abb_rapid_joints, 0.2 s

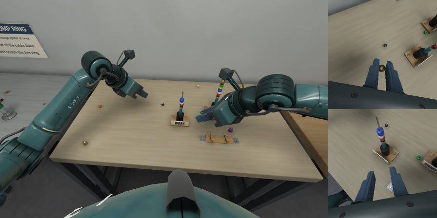R joints 87 55 -93 125 -109 50 24, 440 -92 121, 37 50 -78, 79 -61 -1, 30. L joints 42 31 -32 107 -127 84 0, 538 128 118, 46 -42 -79, -68 -73 -1, 14. Torso joints 403. Base. Head 5 45. Camera 110 7 473, 70 6 -71, 9 -100 0
T_ROB_R: MoveAbsJ [86.5,55.1,-93.2,125.4,-109.3,49.6,24.0], vmax, fine, tool0;
T_ROB_R: g_MoveTo 30.2;
T_ROB_L: MoveAbsJ [42.4,31.4,-31.8,107.0,-126.7,84.5,0.1], vmax, fine, tool0;
T_ROB_L: g_MoveTo 13.9;
Set_torso [403.2];
Set_base [0.0,0.0,0.0];
Set_head [5.2,45.3];

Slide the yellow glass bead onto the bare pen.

T_ROB_L: MoveAbsJ [46.7,27.3,-34.3,108.6,-124.9,88.1,1.5], vmax, fine, tool0;
T_ROB_L: g_MoveTo 9.1;
Set_base [-0.1,0.0,0.0];
